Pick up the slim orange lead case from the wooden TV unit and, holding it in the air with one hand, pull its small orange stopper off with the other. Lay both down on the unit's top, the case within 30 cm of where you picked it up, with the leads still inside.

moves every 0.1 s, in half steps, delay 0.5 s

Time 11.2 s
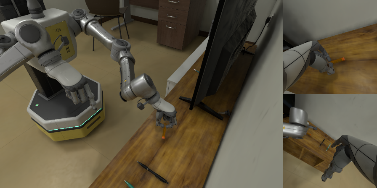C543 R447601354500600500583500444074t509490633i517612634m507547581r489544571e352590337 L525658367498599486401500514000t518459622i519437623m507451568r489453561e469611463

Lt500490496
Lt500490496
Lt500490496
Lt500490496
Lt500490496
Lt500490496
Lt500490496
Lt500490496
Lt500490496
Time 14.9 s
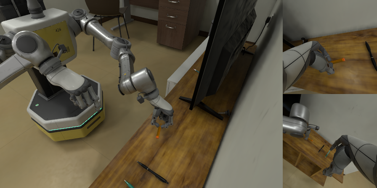C543 R453603349514599495588486455049t511505634i516594636m507547581r489544571e348595337 L517651363482596477402485513000t518459622i519437623m507451568r489453561e469609462

R536514467489476472500t501507500i500494499 L453456478483498533500t499491496
R536516467488476471500t501508500i499494499 L453456481483496533500t499491496
R536518467487476473500t500502500i499498499 L456460481484496531500t499491496
R536518467488476474500t500501499i501494499m500500499r500500499 L460464482485498527500t499491496
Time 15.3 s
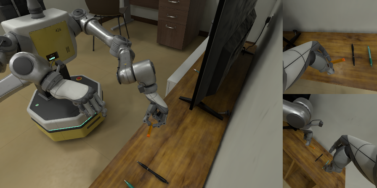C543 R461607342532594491590467473029t513518634i517581636m507547581r489544571e344603337 L507642357462586465407465514000t518459622i519437623m507451568r489453561e469606462

R534514469490478475500t500500501i500500501r501500500 L466468487488498524500t499491496
R530512471490480475500t501503501i500499501 L472474489490498521500t499491497
R525510477491482479500r500500501 L478480492493500515500t499491497
R521508481493486484500t500503499i500497499 L483484496494500510500t499491497
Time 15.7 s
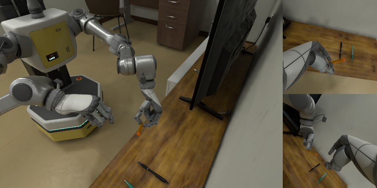C543 R470610335550586491586449491015t515528634i516572635m507547581r489544571e341611338 L497633352445570454417447517000t518459622i519437623m507451568r489453561e469603461

R517504486495490488500t501503500i500499500m500500501 Lt499491496
R511502491497494492500 Lt499491496i501508496
R504500495498496496500t500501500e504488498 Lt499491496
Lt499491496
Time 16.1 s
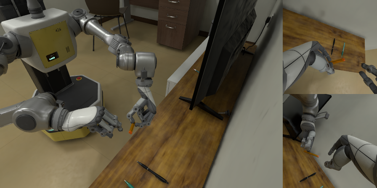C543 R478613328566575495575434510013t515529635i517570636m507547580r490544571e342614338 L490626347436556447427435521000t518459623i519437623m507451568r489453561e468603460

Lt499491496
Lt499491496
Lt499491496
Lt499491496
